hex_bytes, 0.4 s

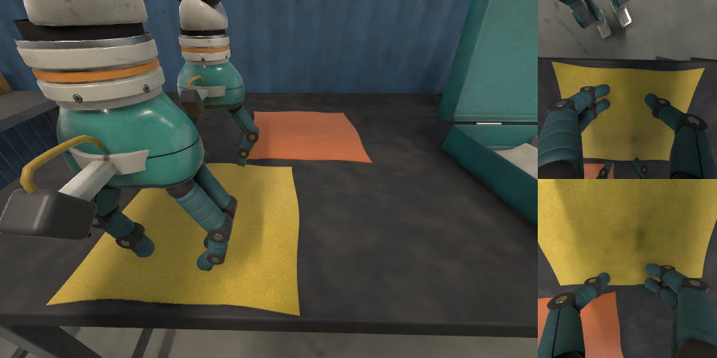R -80 201 326, -1 100 1, -100 -1 5, 48, tips 0 -33 145, 12 32 146, -12 32 146. L -92 187 137, 0 100 0, -100 0 5, 48, tips 0 33 145, 12 -32 146, -12 -32 146. Base. Head -26 37. Camera 235, 0 61 80, 100 0 0

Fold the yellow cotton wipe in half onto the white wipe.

81C7F18AC80180F8009E98008008008008008008008008008008008008008008009F7800800800800800800800800800800800800800800
